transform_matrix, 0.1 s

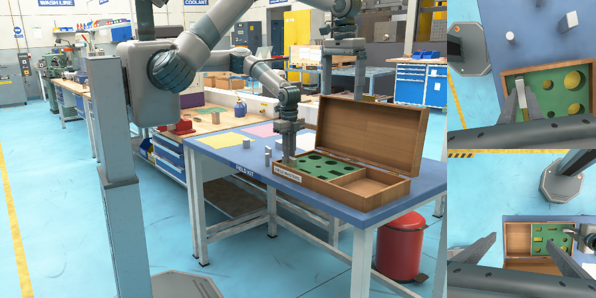R 536 -486 370, 0 0 -100, 0 100 0, 128. L 541 -188 70, 0 0 -100, 99 14 0, 20. Base. Camera -264 -1387 566, 38 88 -30, 91 -41 -5
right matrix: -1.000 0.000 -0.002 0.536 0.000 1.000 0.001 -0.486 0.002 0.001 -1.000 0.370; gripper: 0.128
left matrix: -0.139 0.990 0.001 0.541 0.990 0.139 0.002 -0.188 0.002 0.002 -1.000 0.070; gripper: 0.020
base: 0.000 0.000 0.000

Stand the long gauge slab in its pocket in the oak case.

right matrix: -1.000 0.000 0.000 0.535 0.000 1.000 0.000 -0.486 0.000 0.000 -1.000 0.370
left matrix: -0.139 0.990 0.001 0.541 0.990 0.139 0.002 -0.188 0.001 0.001 -1.000 0.063; gripper: 0.000
